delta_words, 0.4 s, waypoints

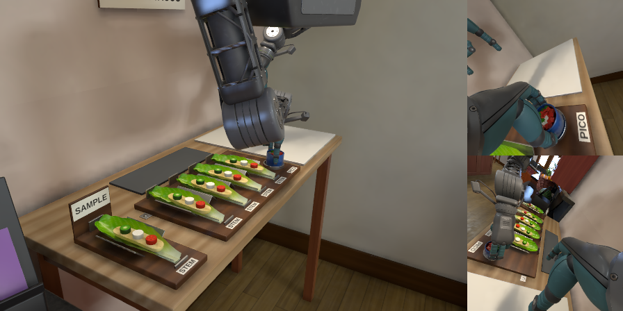R 78 276 1254, -1 100 0, -71 0 -71, 62, tips 15 -6 124, 15 99 125, 7 44 74, -10 40 66. L 139 428 1089, 0 100 0, 0 0 -100, 52, tips 16 -13 125, 23 -80 126, 6 -79 125, -10 -41 59. Base. Camera 479, 1 37 93, 100 -2 0

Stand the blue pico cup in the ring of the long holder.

R right 0 close 1t500500500i500500500m500500500r500500500 L down 1 tipaway 0 open 14t500507500i500492500m500491500r500501503 B500500500
